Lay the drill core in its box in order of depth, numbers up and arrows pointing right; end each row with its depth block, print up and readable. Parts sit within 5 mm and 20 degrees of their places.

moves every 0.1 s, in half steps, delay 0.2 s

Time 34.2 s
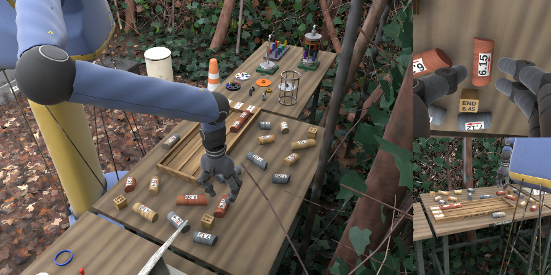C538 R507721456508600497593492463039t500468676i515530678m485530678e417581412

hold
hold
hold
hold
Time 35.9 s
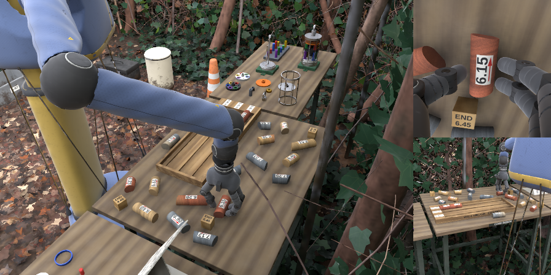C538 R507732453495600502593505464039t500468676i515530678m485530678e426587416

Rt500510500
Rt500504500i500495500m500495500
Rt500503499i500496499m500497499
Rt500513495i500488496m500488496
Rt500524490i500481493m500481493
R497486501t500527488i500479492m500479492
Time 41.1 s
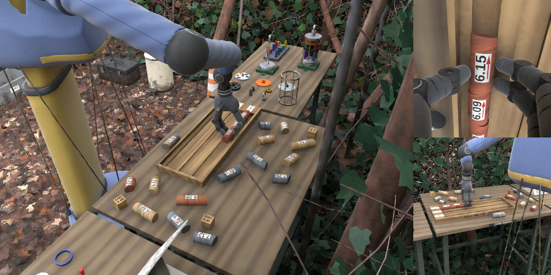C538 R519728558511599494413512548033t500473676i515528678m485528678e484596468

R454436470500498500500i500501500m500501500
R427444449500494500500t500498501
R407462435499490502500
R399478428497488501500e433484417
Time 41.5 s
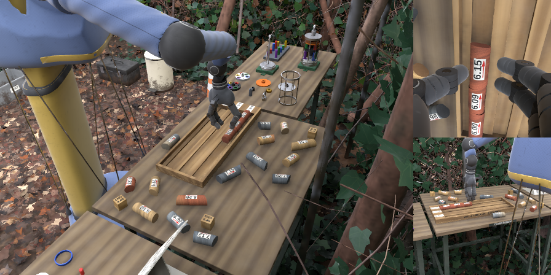C538 R512716553512599495413513547037t500470676i515529678m485529678e482589462

R400490426497484501500e425488416
R399496428499482502500e413492414
R395498426499482502500e401496411
R397498427500482500500e393494417
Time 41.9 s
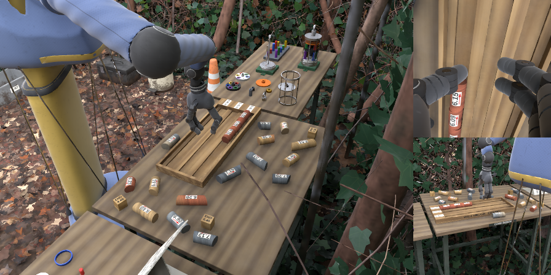C538 R490712537512599495408513538039t500469677i515530678m485530678e468585445

R395500426500482500500e382488415
R397498427499482502500
R397496427499480502500
R405496430500482500500
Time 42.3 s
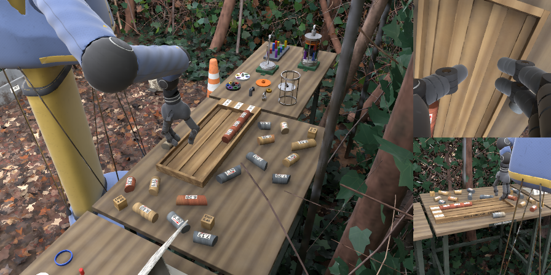C538 R468712520513599497404513525039t500469677i515530678m485530678e445584426

R406498432500484500500e353466436
R409500436500484500500
R411502436499484502500
R411508436499484502500
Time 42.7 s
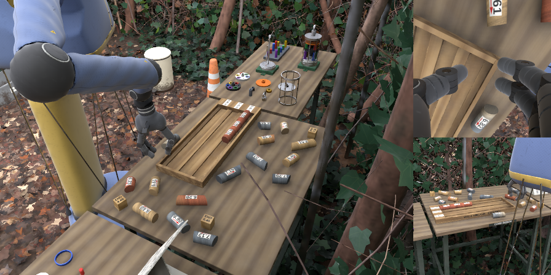C538 R447712505513599499401513511039t500469677i515530678m485530678e416579411

R411514436500484500500
R421520442500486500500
R439528458500490500500
R461532474500494500500
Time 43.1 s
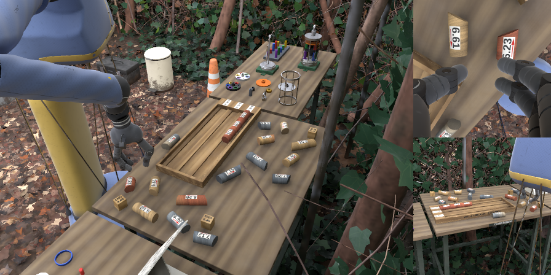C538 R428715490512599500401512500039t500469677i515530678m485530678e383572403

R482530487
R493518495
R496506499
R497500501
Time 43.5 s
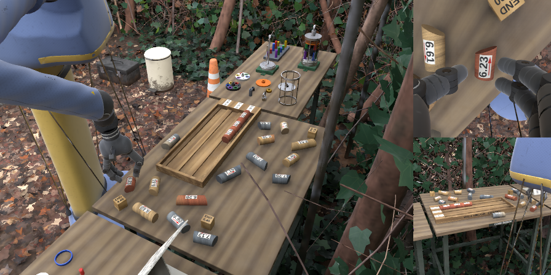C538 R421722485512599500401512496039t500469677i515530678m485530678e372569403

hold
hold
hold
hold
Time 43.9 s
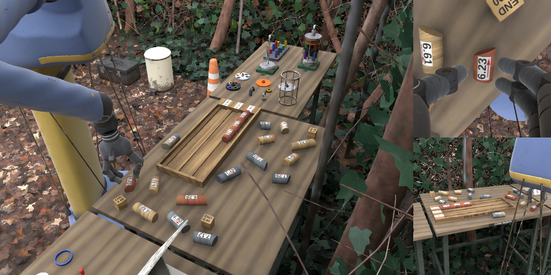C538 R421723485512599500401512496039t500469677i515530678m485530678e372569403

R499498502
R499498502
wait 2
R500508506500498500500
R500518511
R500528506
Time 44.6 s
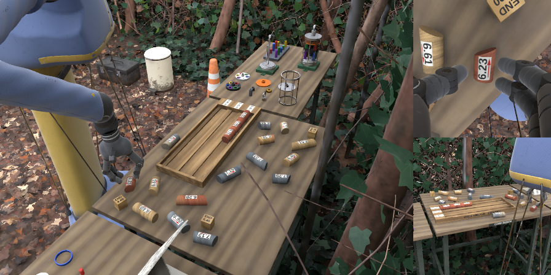C538 R421723485512599501401512496039t500469677i515530678m485530678e373569403

R500532504
R499526502
R497518503
hold
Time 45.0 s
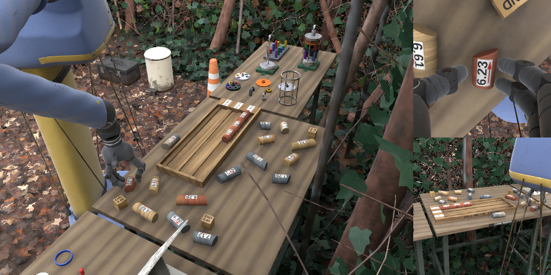C538 R421730486512599501401512495039t500469677i515530678m485530678e378573403

R497500501
hold
hold
Rt500505500i500495500m500496500
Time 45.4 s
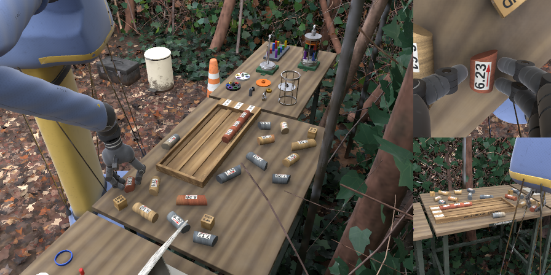C538 R421732486512599501401512495039t500469677i515530678m485530678e380574403

Rm500495500
Rt500506500i500495500
Rt500501500i500499500m500499500
Rt500511496i500492497m500493498
Rt500521492i500484495m500485495
R499494502t500527488i500479492m500479492
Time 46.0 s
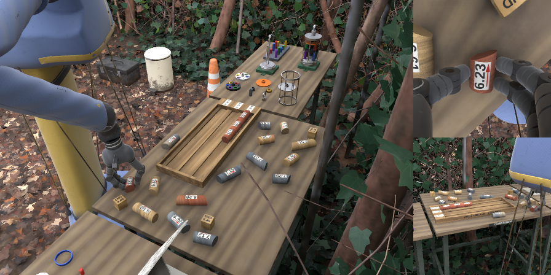C538 R421732486512599501401512495032t500472677i515527679m485527678e380574403

R499478502i500479492
R499458504t500526489i500478492m500479493
R507434509
R523416519t500526489m500478493
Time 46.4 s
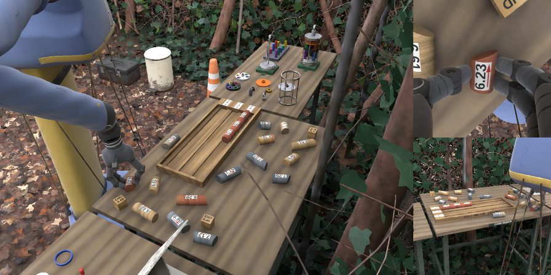C538 R421730486512599501401512495028t500475676i515525678m485526678e379573403

R554424538500504500500
R586442556500510500500
R604464565499516502500
R607480568499520502500
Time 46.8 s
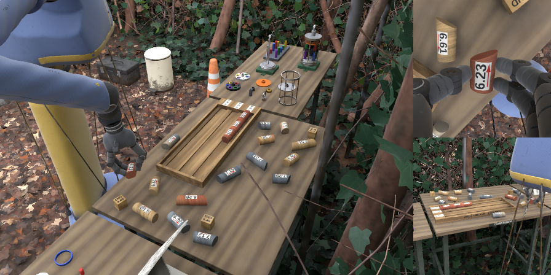C538 R427715490513599501401513496028t500475676i515525678m485525678e377570403

R607490568498522499500
R602494569498522499500
R600496568498522499500
R604496569500524500500
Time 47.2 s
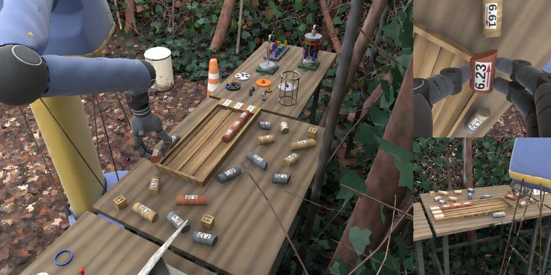C538 R450710503512599499401512510028t500475676i515525678m485525678e408579409

R608496571500524500500
R606498570498524499500
R604500569499522497500
R605502567501522498500e595508572
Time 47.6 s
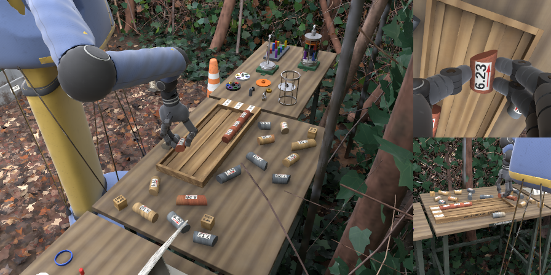C538 R473710518511599497405512527028t500475676i515525678m485525678e438586422

R598512563500520500500
R591520560498518499500t500525490i500479493m500479493
R570532546499512497500
R549540534501506498500
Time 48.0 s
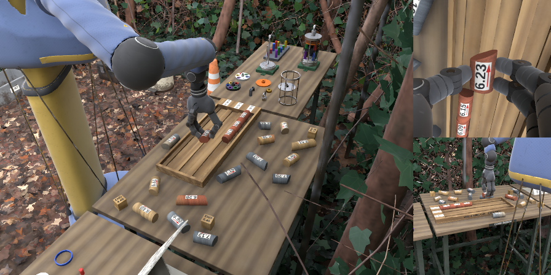C538 R496712532510599495410512543028t500475676i515525678m485525678e461589439

R523538517
R506528507
R500516500
hold
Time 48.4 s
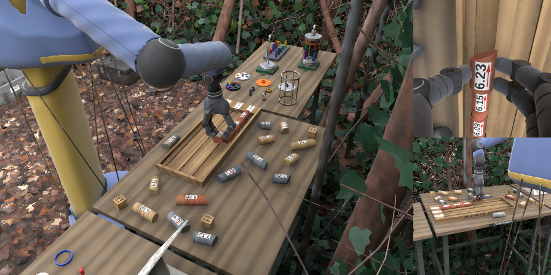C538 R508720540510599494413511548028t500475676i515525678m485525678e469595449

hold
hold
hold
hold
R496496500
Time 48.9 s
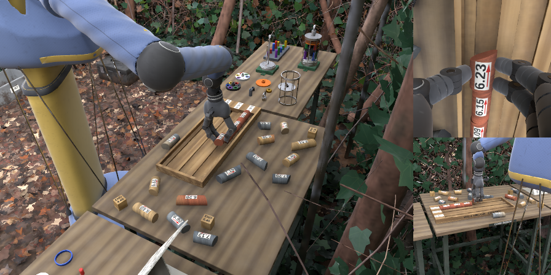C538 R509723540510599494413512548028t500475676i515525678m485525678e469596449

hold
hold
hold
R500510504
R502522507
